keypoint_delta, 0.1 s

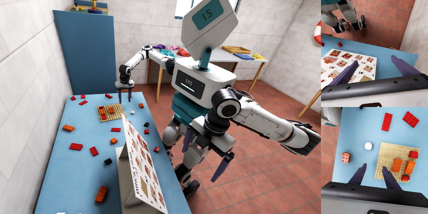R -197 690 1003, -1 100 0, -89 -1 -46, 60. L 195 463 332, 0 100 0, 62 0 -79, 128. Base. Camera 1533, 7 58 81, 99 -12 0

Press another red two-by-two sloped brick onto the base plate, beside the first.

R535500455497499505505501492 B500500500
